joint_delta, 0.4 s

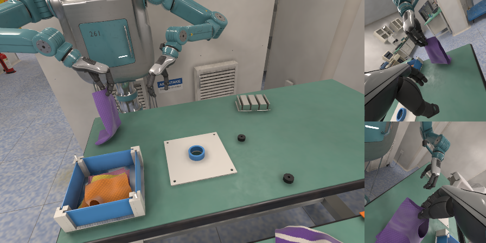R joints 84 34 -94 111 -92 46 165, 385 -10 189, 0 3 -100, 2 100 3, 0, tips 16 42 126, 22 54 127, 5 51 127. L joints 13 61 -31 136 51 -55 6, 345 186 142, 5 -6 -100, -65 75 -8, 62, tips 15 -8 124, 21 -85 125, 4 -86 125. Torso joints 366. Base. Camera 1102 175 503, -81 10 -57, 18 98 -8

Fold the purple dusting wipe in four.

R473445477458460453519500t501525491i498484493m500490495 L500500500501501500500501t500500500i500500500m500500500
